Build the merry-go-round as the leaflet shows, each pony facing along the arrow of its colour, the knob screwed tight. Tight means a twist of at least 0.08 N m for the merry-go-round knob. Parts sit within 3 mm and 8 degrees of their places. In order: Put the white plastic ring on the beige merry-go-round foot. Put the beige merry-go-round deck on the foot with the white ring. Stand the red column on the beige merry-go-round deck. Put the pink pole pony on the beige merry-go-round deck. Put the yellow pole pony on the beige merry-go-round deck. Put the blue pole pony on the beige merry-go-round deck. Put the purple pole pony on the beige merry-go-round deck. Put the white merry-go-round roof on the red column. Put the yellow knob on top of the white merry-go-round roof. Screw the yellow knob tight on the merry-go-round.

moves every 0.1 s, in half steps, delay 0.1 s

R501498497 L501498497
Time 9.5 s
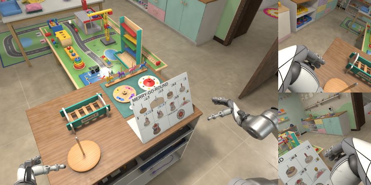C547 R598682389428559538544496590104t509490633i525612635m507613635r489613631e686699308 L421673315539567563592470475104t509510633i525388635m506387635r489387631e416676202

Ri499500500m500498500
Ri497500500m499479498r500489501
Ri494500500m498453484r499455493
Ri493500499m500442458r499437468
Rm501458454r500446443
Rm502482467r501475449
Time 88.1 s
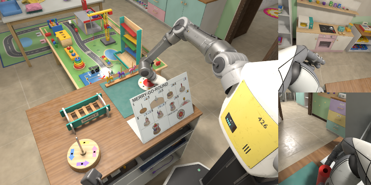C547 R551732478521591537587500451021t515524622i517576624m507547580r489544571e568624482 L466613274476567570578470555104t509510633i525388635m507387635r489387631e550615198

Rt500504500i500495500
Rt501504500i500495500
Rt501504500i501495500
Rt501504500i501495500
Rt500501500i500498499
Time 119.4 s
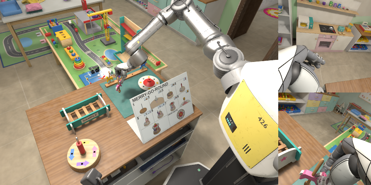C547 R475702453491599486416500555000t517539634i517561635m507549568r489547560e557592476 L466613274476567570578470555104t509510633i525388635m507387635r489387631e550615197

R468484394500478500500t501514496
R467484397500478500500t501514495
R469484396498480501500t501514495
R469482396498480501500t501514495
R468482394500480500500t501514495
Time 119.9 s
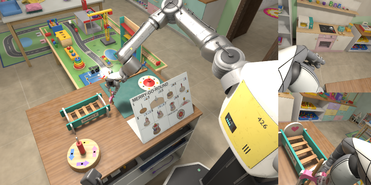C547 R466698425494598484407500538000t517539634i517561635m507549568r489547560e544595470 L466613274476567570578470555104t509510633i525388635m507387635r489387631e550615198

R468482394500478500500t501514495
R469482396498478501500t501514495
R467484397498480501500t501514496e434506452
R467484397501480502500t501514496
R469482396501478502500t501514496
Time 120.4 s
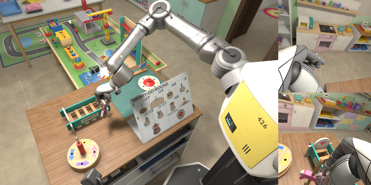C547 R456694396497599483402500518000t517539634i517561635m507549568r489547560e528597459 L466613274476567570578470555104t509510633i525388635m507387635r489387631e550615197

R469482396498478501500t501514495
R468486394498480501500t501514495
R469496396500480500500t501514495
R473520408500482500500t501514495
R478552425499484503500t501514495
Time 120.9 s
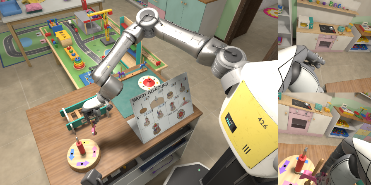C547 R448693369501599483400501499000t517539634i517561635m507549568r489547560e513601443 L466613274476567570578470555104t509510633i525388635m507387635r489387631e550615197

R487578449499490503500t501514495e459554443
R494590479499496503500t501514495e473558459 Le495504504
R500582496t501514495e487560477
R503562503t501514495e492546484
R504538505t501514495e496530489
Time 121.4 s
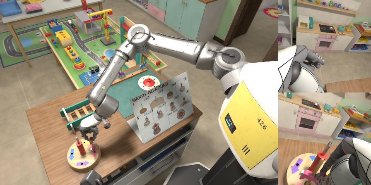C547 R445714361501598483400500494000t517539634i517561635m507549568r489547560e507614434 L466613274476567570578470555104t509510633i525388635m507387635r489387631e550615197

R505516502500500500500t501514496e497516493
Rt501514496e498508494
Rt501514496
Rt501514495
R503498503499502503500t501514495
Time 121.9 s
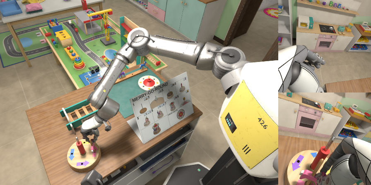C547 R445716362501598483400500494000t517539634i517561635m507549568r489547560e507616434 L466613274476567570578470555104t509510633i525388635m507387635r489387631e550615197

R503498503495504504500t501514495
R503500503494504502500t501514495
R503502503496504501500t501514495
R503504503t501514495
R504502500t501514495
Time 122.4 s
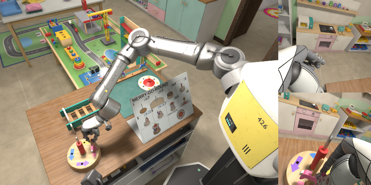C547 R446717362499598480400498497000t517539634i517561635m507549568r489547560e508618435 L466613274476567570578470555104t509510633i525388635m507387635r489387631e550615197

Rt501514495
Rt501514495
Rt501514495
Rt501514495
R500500500t501514496
R500504500t501514496
R503508501t501514495
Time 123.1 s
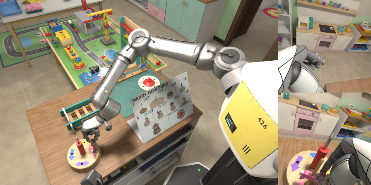C547 R445717362499598480400498497000t517539634i517561635m507549568r489547560e508618435 L466613274476567570578470555104t509510633i525388635m507387635r489387631e550615197

R504506500t501514495
Rt501514495
Rt501514495
Rt501514495
Rt501514495
R502494499t501514495
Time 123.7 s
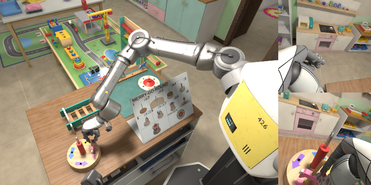C547 R446718362499598480400498497000t517539634i517561635m507549568r489547560e508619435 L466613274476567570578470555104t509510633i525388635m507387635r489387631e550615197

R502486499t501514496
R503486501t501514496
R503490501t501514495
Rt501514495
Rt501514495
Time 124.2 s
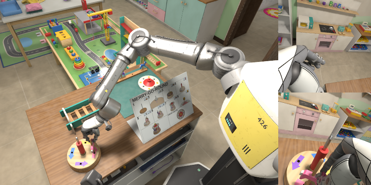C547 R446716362499598480400498497000t517539634i517561635m507549568r489547560e508618436 L466613274476567570578470555104t509510633i525388635m507387635r489387631e550615197

Rt501514495
R504498499500504500500t501514495
R505498496500508500500t501514495
R506498493500512500500t501514495
R506498493500514500500t501514495
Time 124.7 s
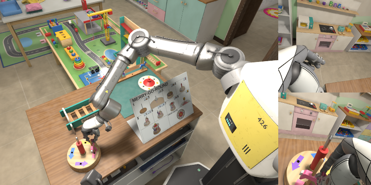C547 R446716361498598480400499503000t517539634i517561635m507549568r489547560e508619435 L466613274476567570578470555104t509510633i525388635m507387635r489387631e550615197

R504498494500510500500t501514495
R503502497500506500500t501514496
R504502499t501514496
Rt501514495
Rt501514495
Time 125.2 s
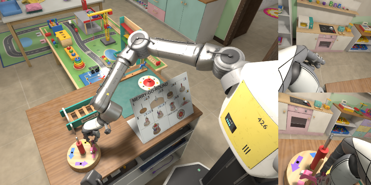C547 R446717361497598480400499508000t517539634i517561635m507549568r489547560e507620434 L466613274476567570578470555104t509510633i525388635m507387635r489387631e550615197

Rt501514495
Rt501514495
Rt501514495
R500500500t501514495
R500502500t501514495
R503504501t501514495
R503504501t501514495
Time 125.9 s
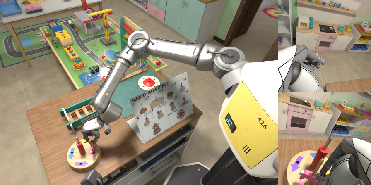C547 R446718361497598480400499508000t517539634i517561635m507549568r489547560e507620434 L466613274476567570578470555104t509510633i525388635m507387635r489387631e550615197

R503506501t501514496
Rt501514496
Rt501514495
Rt501514495
Rt501514495
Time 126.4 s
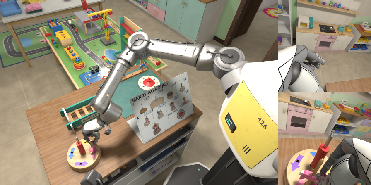C547 R446719361497598480400499508000t517539634i517561635m507549568r489547560e507621434 L466613274476567570578470555104t509510633i525388635m507387635r489387631e550615197

Rt501514495
R503500501t501514495
R503506501t501514495
R502508499t501514495
R502508499t501514495
R502506499t500507498i501493498
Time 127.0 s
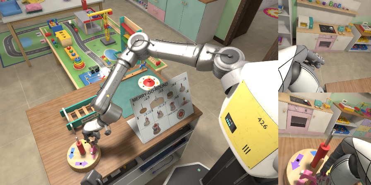C547 R446720361497598480400499508000t517539634i517561635m507549568r489547560e507622433 L466613274476567570578470555104t509510633i525388635m507387635r489387631e550615197

Rt500500501i500499500
Rt500499500i500501500
R504498500
Rt500500499i500501499
Rt500499500i500501500
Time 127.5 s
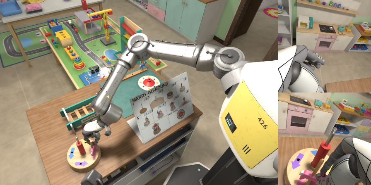C547 R446721361497598480400499508003t516537634i517563636m507549568r489547560e507623433 L466613274476567570578470555104t509510633i525388635m507387635r489387631e550615197

Rt499495500i499505500m500500501
Rt499492500i499509500m500500502r500498505
Rt499494500i499507500m500498507r500497507
Rm500497507r500497507
Rm500499507r500499506
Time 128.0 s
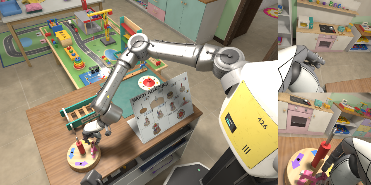C547 R446721361497598480400499508013t515530634i516571635m507547572r489544566e507623433 L466613274476567570578470555104t509510633i525388635m507387635r489387631e550615197

hold
Rm499501504
Rr500500501
hold
Rm500500502
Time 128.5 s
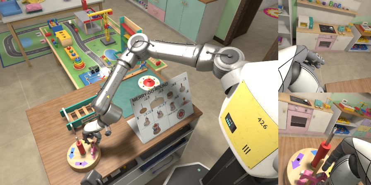C547 R446721361497598480400499508014t515529634i516572635m506547579r489544571e507623433 L466613274476567570578470555104t509510633i525388635m507387635r489387631e550615197

hold
R503486501
R503466503
R502442506
R504420509
R506412521500502500500
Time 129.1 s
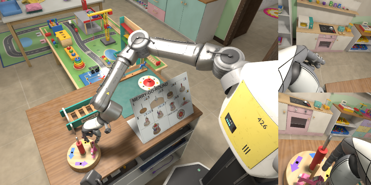C547 R446712361497598480400498508014t515529634i516572635m507547580r489544571e508615437 L466613274476567570578470555104t509510633i525388635m507387635r489387631e550615197

R510416541500504500500e522440534 Le497500503
R517440566499508498500
R523472588499512498500
R527496603499514498500
R526500606497514499500
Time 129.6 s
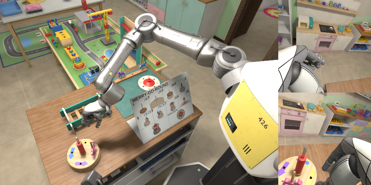C547 R450697378495598480401498515014t515529634i516572635m507547580r489544571e519604451 L466613274476567570578470555104t509510633i525388635m507387635r489387631e550615197

R523500605497514499500
R523502605499516498500
R523502605500516500500
R522502603500516500500e548484535
R521502604498516501500e546482531
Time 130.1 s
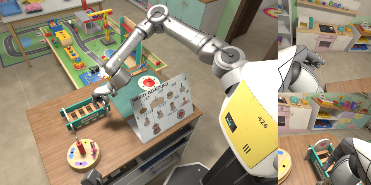C547 R455698407493597479404499530014t515529634i516572635m507547580r489544571e534600465 L466613274476567570578470555104t509510633i525388635m507387635r489387631e550615197

R519504604498518501500
R519504604499518498500
R519506604499518498500
R514506604498518501500
R512508603499518503500
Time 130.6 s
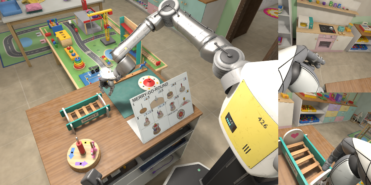C547 R459700438489597479411500546014t515529634i516572635m507547580r489544571e547597472 L466613274476567570578470555104t509510633i525388635m507387635r489387631e550615197

R510510603499518503500
R510510603498518501500
R510512603500520500500
R505512603501522502500e500502500
R503514602499522503500e496510500
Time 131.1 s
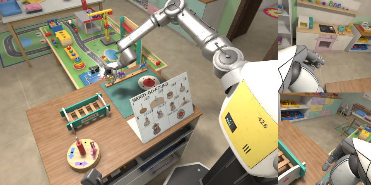C547 R461703464485597480420500560014t515529634i516572635m507547580r489544571e552597475 L466613274476567570578470555104t509510633i525388635m507387635r489387631e550615197

R500514601499520503500e493514498
R501518603500520500500e486522497
R496518600501522502500
R495528592499522503500
R495542575499518503500
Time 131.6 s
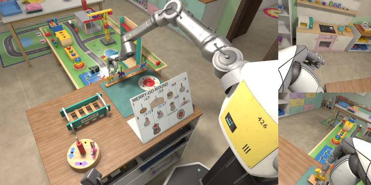C547 R459709492481596482433501575014t515529634i516572635m507547580r489544571e550603475 L466613274476567570578470555104t509510633i525388635m507387635r489387631e550615197

R496548551501512502500
R499546524
R500532504
hold
R502500495
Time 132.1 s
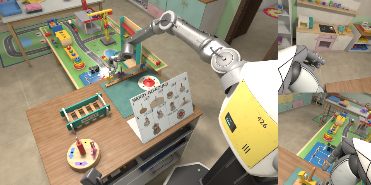C547 R458720501479596483439501579014t515529634i516572635m507547580r489544571e547613474 L466613274476567570578470555104t509510633i525388635m507387635r489387631e550615197

hold
R503498497
R500506496
R500518494
R499532492
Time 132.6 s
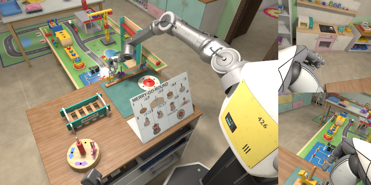C547 R458721501479596483439501579014t515529634i516572635m507547580r489544571e546615473 L466613274476567570578470555104t509510633i525388635m507387635r489387631e550615197

R499544492
R497544493
R498534494
R500520496
hold
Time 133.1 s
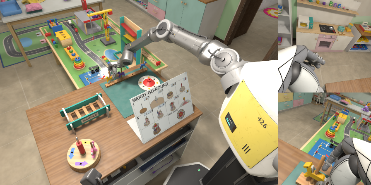C547 R457732500479596483439501579014t515529634i516572635m507547580r489544571e544624471 L466613274476567570578470555104t509510633i525388635m507387635r489387631e550615197

hold
hold
Rt500503500i500496500
Rt501505500i500495500
Ri501495500
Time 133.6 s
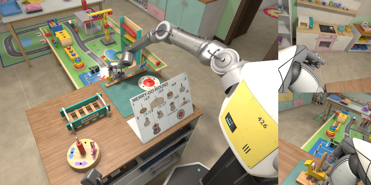C547 R457732500479596483439501579010t515532634i516569636m507547580r489544571e544625471 L466613274476567570578470555104t509510633i525388635m507387635r489387631e550615197

Rt501504500i501494500
Rt501504500i501495500
Ri500495500
Rt500504500i500495500
Rt500499500i500499500
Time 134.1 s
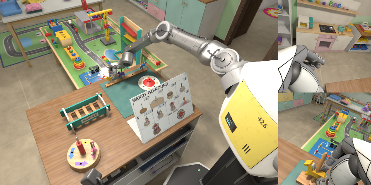C547 R457732500479596483439501579002t516537634i517563636m507547580r489544571e544625471 L466613274476567570578470555104t509510633i525388635m507387635r489387631e550615197

Rt500505499i501494498m500500499
Rt501511497i502489496m500500497r500500497
Rt501515495i502486495m500500496
Rt501514495i502487495r500500497
Rt501515495i502486495m500500497r500500497
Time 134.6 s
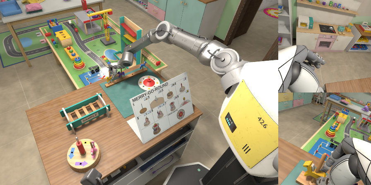C547 R457732500479596483439501579000t516538634i517561635m507547577r489544568e544625471 L466613274476567570578470555104t509510633i525388635m507387635r489387631e550615197

Rt501514496m500500497r500500497
Rt501514496m500500497r500500497
Rt501515496m500500497r500501497
Rt501515495m500500497r500501497
Rt501515495m500500497r500501497
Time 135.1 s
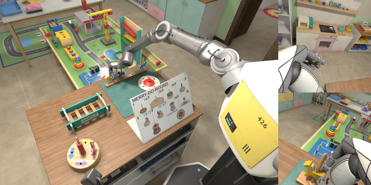C547 R457732500479596483439500579000t516538634i517561636m507547572r489544563e544625471 L466613274476567570578470555104t509510633i525388635m507387635r489387631e550615197

Rt501514495m500500497
Rt501514495m500500497r500501498
Rt501514495m500501497
R504496494t501514495r500502499
Rt501514495
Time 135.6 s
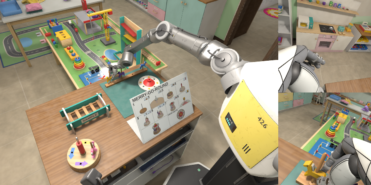C547 R457732499479596483439500579000t516538634i517561636m507548568r489546560e544624471 L466613274476567570578470555104t509510633i525388635m507387635r489387631e550615197

R502494495t501514495
Rt501514496
Rt501514496
Rt501514496
R503478497t501515495
R503456497t501515495
